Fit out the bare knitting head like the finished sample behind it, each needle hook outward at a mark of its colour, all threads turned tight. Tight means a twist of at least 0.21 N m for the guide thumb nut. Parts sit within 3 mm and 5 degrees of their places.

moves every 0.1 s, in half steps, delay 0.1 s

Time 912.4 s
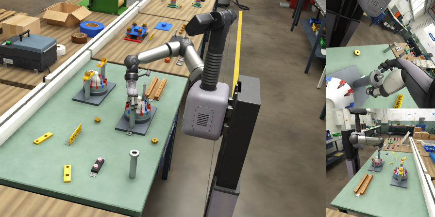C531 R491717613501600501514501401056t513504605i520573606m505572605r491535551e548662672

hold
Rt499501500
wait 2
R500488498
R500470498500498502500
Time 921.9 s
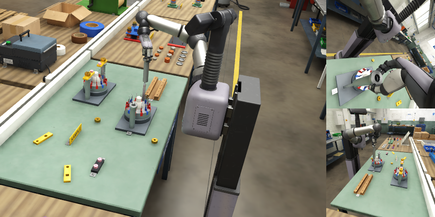C531 R502679665500600500531500405034t513514605i520561605m505561605r491536547e561651671

R505500492504500504500
R505510492
R503522494
R500530496
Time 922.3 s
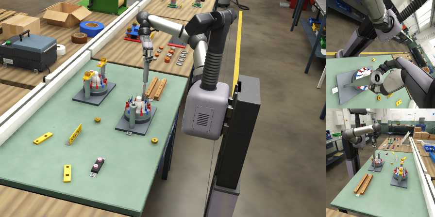C531 R502679665498600501531502405034t513514605i520561605m505561605r491536547e563652671

R500536498
R500550498
R500566498
R500580498
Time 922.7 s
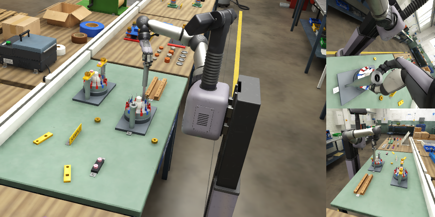C531 R502686665498600501531502405034t513514605i520561605m505561605r491536547e564655673

R500586498
R500588496
R500588496
R500576498
